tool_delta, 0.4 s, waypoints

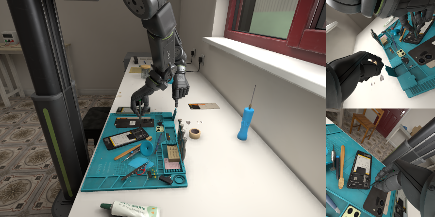R -82 349 642, 2 100 -5, -100 2 -6, 3, tips 12 32 104, 20 47 106, 5 48 105, -8 34 52, -18 34 47. L 65 335 743, -6 100 0, -19 -1 98, 0, tips 28 -65 79, 24 -89 104, 5 -33 54, -8 -32 49, -18 -31 46. Base. Camera 1180, 1 45 89, 100 -2 0

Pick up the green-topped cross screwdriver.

R500499499500500500497t500504499i500498500m500498499r500500500l500500500 L500500500t500500500i500497498m500500500r500500500l500500500 B500500500
